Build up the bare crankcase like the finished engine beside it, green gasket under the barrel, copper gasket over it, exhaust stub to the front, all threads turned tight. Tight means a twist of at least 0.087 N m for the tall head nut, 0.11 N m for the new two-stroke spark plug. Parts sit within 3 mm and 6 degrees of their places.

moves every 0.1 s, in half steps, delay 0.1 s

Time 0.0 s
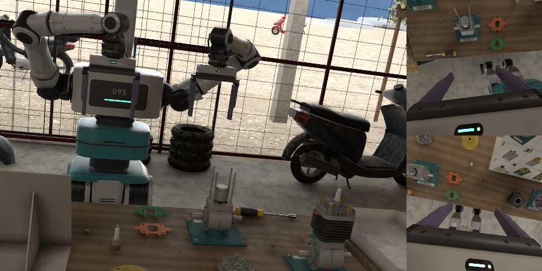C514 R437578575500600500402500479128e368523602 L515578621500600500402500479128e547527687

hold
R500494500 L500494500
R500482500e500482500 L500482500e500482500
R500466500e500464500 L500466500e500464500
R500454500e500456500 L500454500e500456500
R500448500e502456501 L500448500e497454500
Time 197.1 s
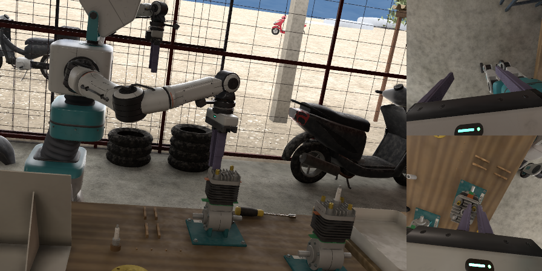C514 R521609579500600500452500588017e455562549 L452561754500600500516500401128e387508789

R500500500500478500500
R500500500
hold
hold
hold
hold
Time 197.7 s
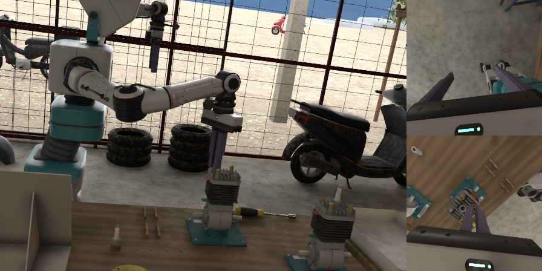C514 R521609579500600500430500572009e455562549 L452561754500600500516500401128e387508789

R500500500500542500500
R500500500500584500500
R500500500500598500500
R500500500500598500500
R500500500500598500500
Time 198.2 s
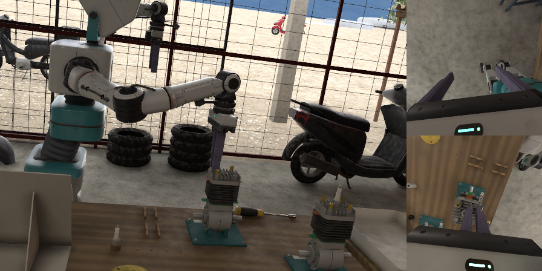C514 R521609579500600500483500599009e456562550 L452561754500600500516500401128e387508789

R500500500500598500500
R500500500500598500500
R500500500500598500500
R500500500500598500500e497498497
R500500500500598500500
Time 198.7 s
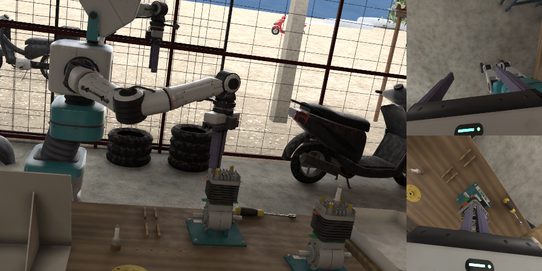C514 R521609579500600500570500572009e456563550 L452561754500600500516500401128e387508789

R500500500500598500500
R500500500500598500500
R500500500500600500500
R502500501500596500500
R502500501500578500500
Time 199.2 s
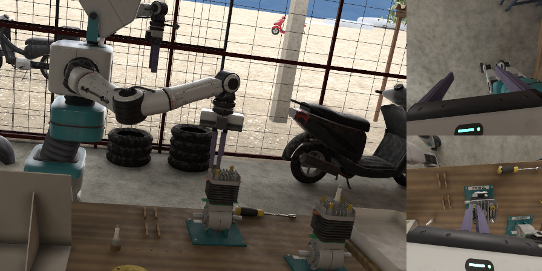C514 R521609579500600500599500486009e456563550 L452561754500600500516500401128e387509789

R502500501500562500500
R500500500500554500500
R502500501500548500500
R502500501500530500500
hold
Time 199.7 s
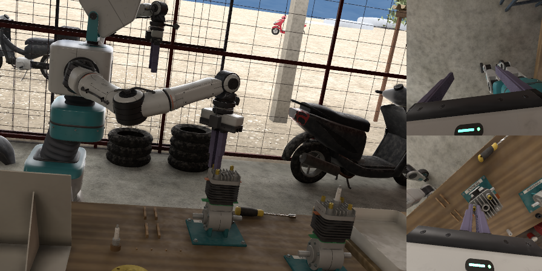C514 R521609579500600500577500437009e456564550 L452561754500600500516500401128e387509789

hold
R502500501500500500510
hold
hold
hold
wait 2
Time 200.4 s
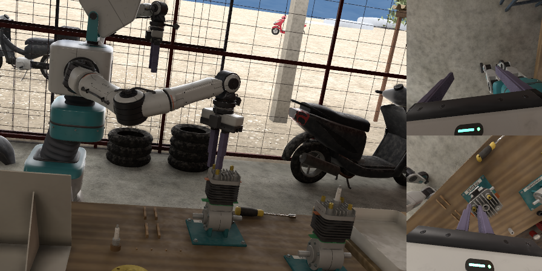C514 R522609579500600500576500435019e456564550 L452561754500600500516500401128e387509789

R498498499
R498486499
R500472500500500500511
R500466500e506480502
R500470500e504476501
R498482499
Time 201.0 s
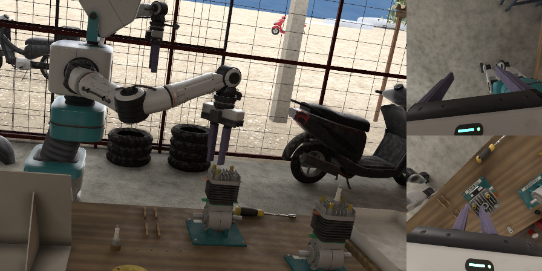C514 R521604579500600500576500436030e457562550 L452561754500600500516500401128e387509789

hold
hold
hold
hold
B505500500
B514500500
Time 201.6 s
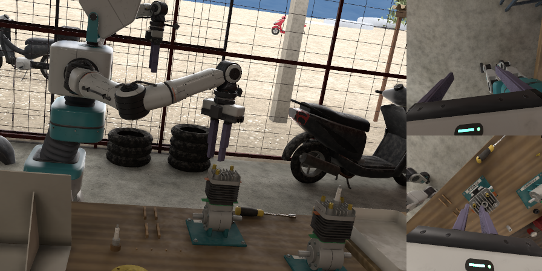C514 R521601579500600500576500435030e457560550 L452561754500600500516500401128e387509788

B525500500
B535500499
R504502501 B544500499
B551500499
B556500500
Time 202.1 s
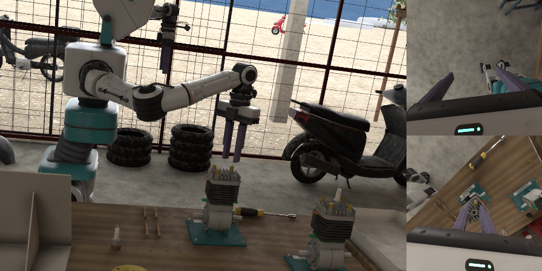C514 R536601581500600500576500435030e472560553 L467561756500600500516500401128e402509791

B561500500
B564500499
B566500499
B566500499
B564500499
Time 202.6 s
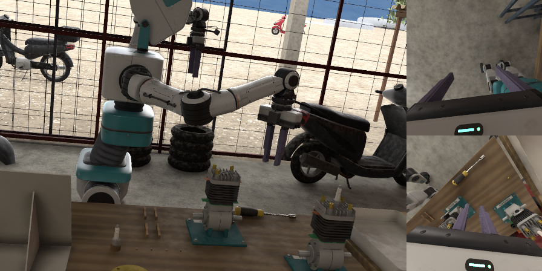C514 R570601586500600500576500435030e505560558 L501561761500600500516500401128e436509797

B561500499
B556500500
B550500500
B542500499
B534500499
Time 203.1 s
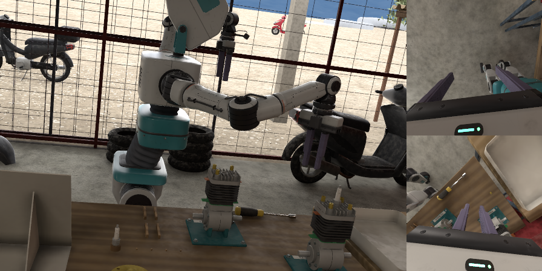C514 R602602591500600500576500435030e538560563 L534561767500600500516500401128e469509802

B525500500
B515500500
hold
hold
hold
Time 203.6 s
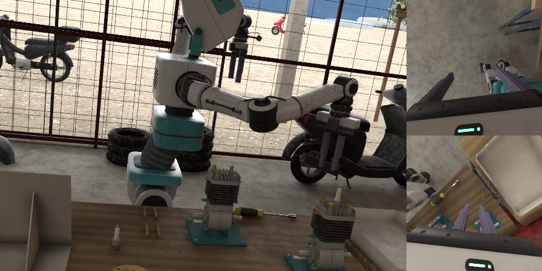C514 R614602593500600500576500435030e549560565 L546561768500600500516500401128e481509804

hold
hold
hold
hold
R504518495500488500504
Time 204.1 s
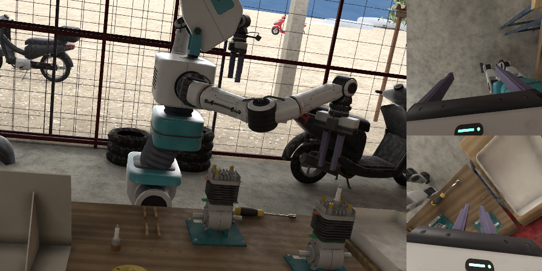C514 R613601593500600500576500435030e549560565 L545561768500600500516500401128e481509804

R509540489500472500500
R513560482500454500500
R515572479500440500500
R515580479500432500500
R518582479501430498500
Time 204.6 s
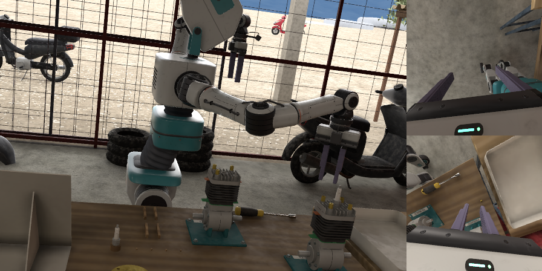C514 R616614589499600500593500463034e548564564 L545561768500600500516500401128e481509804

R517582477501430498500
R517580477498430499500
R518580479498430499500
R517580480501432498500
R514572480501438498500
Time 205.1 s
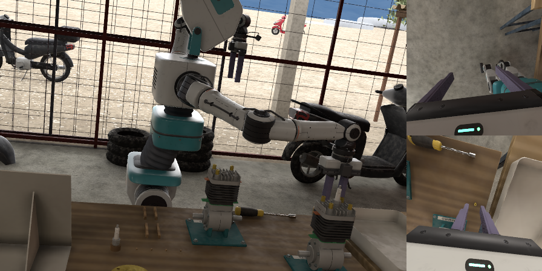C514 R621636583499600500596501529034e548570566 L545561768500600500516500401128e481509804

R511562483498450499500
R508548491498470499500
R504536498500486500500
R501526498
R500518500
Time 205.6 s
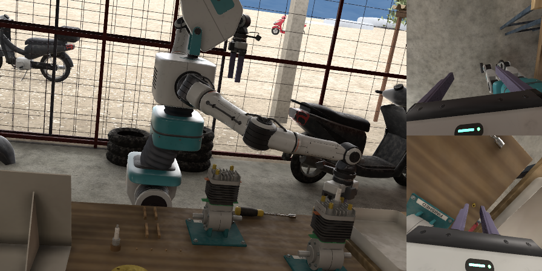C514 R623652580499600500578501563034e550575569 L545561768500600500516500401128e481509804

R500510500500500497500
hold
hold
hold
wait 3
R498506499500494500488
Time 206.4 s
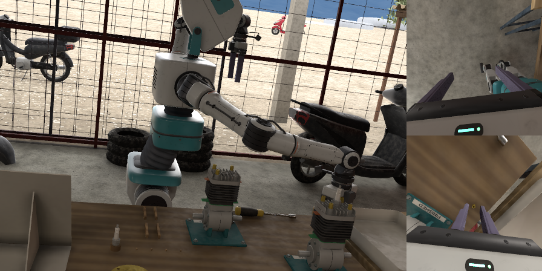C514 R623655580500600500578500563034e550576569 L545561768500600500516500401128e481509804

R498510499500488500500
R498514499499480502500
R500514500499472502500
R500514500500472500500
R500512500500478500500
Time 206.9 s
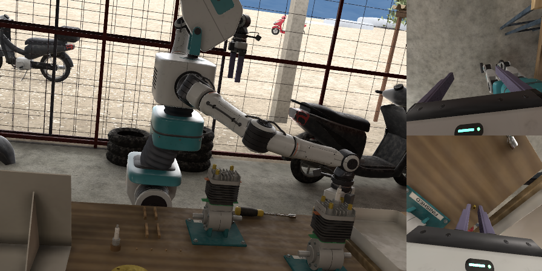C514 R623658579500600500567501574022e550577569 L545561768500600500516500401128e481509804

R498514499500488500500
R500514500500494500500
hold
R500502500
R500500500500500500478
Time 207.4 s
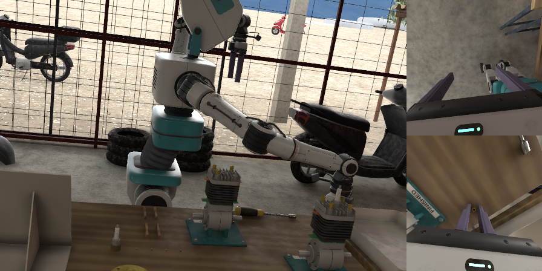C514 R623661579500600500558500581022e550578570 L545561768500600500516500401128e481509804

hold
R500500500
hold
hold
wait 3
R500482500
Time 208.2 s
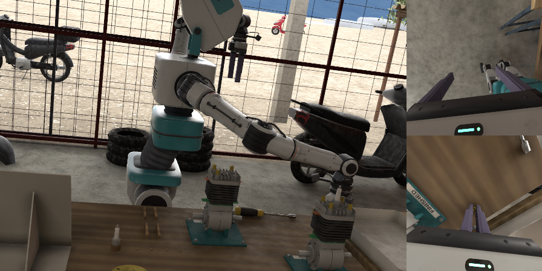C514 R623661579500600500558500581009e550578570 L545561768500600500516500401128e481509804

R496462499500494500500
R483442499500476500500
R469432500502454501500
R460426498502432501500
R453424497502418501500
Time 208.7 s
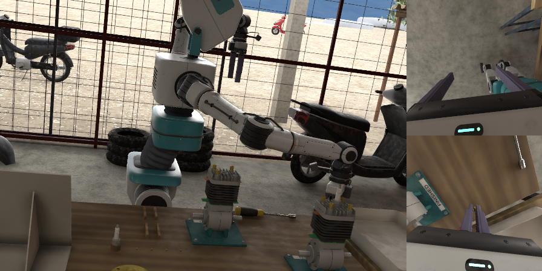C514 R619649579500600500542500591009e546573565 L545561768500600500516500401128e481509804

R452422498502412501500
R452424498502410501500
R453424497500410503500
R453424497500410503500
R452424498502410501500
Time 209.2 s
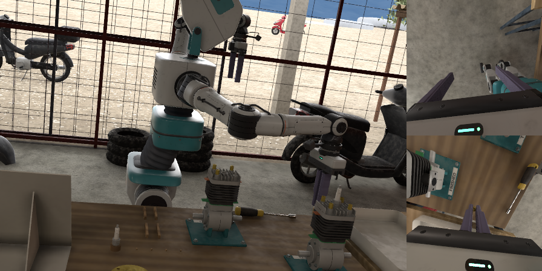C514 R606628578500600500461500592009e535565556 L545561768500600500516500401128e481509804

R450424497502410501500
R453426497500412503500
R456428497499418502500
R463440497500440500500
R470454498502462501500
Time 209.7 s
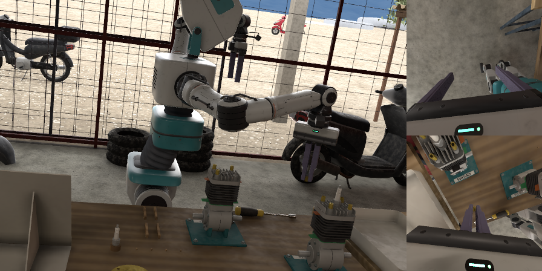C514 R593607578500600499405500532009e525559551 L545561768500600500516500401128e481509804

R484474500500482503500
hold
R500500500500500500500
hold
hold
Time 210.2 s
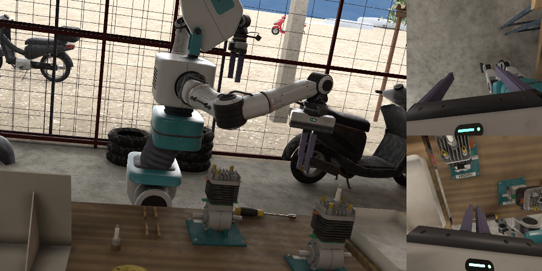C514 R589601577500600500401500515009e524558551 L545561768500600500516500401128e481509804

B499500500
B494500500
B486500500
B476500500
B466500500
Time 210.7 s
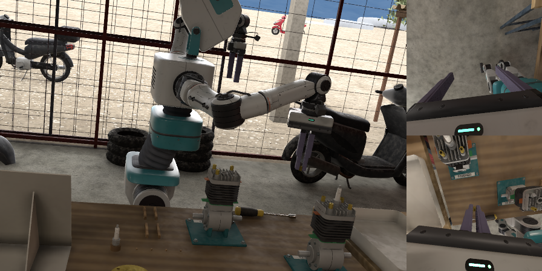C514 R587601577499600500401499515009e521558550 L543561768500600500516500401128e478509803

B457500500
B450500500
B444500500
B439500500
R500500500 B435500500
